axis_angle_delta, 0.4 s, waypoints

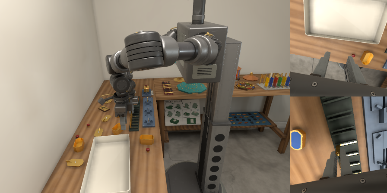R 459 -147 65, 0 0 -100, -100 0 0, 9. L 440 340 284, 1 0 -100, 0 -100 0, 40. Base. Camera 318 1044 762, 3 -90 -43, -100 -1 -4

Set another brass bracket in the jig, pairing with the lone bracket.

right position: -0.1 -0.2 1.9; rotation: 0.17 -0.07 0.98 0.3; gripper: 0.0
left position: 0.0 0.0 0.0
